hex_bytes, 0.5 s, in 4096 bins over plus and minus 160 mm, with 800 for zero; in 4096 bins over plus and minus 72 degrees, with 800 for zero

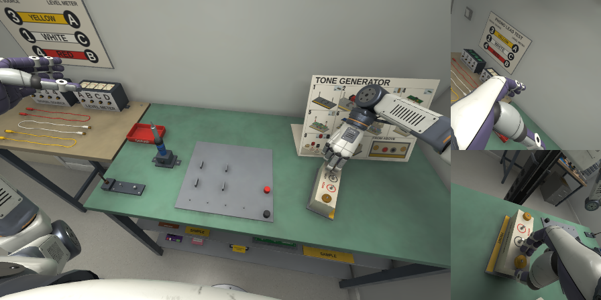R 365 514 371, -1 100 0, -66 -1 -75, 33, tips 15 23 124, 24 71 125, 6 71 126, -10 40 66, -22 39 60. L -334 198 372, 67 33 67, 69 6 -72, 96, tips 15 12 123, 21 -106 124, 4 -106 125, -13 -107 122, -28 -104 102. Base. Camera 1445, 0 76 65, 100 0 0

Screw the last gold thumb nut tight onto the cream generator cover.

8067FC8028007FF7EFBB57FE83E80080A7CB8008067C3800800800800800800800800800800800800800000800800800800800800800800800800800800800800800800800800
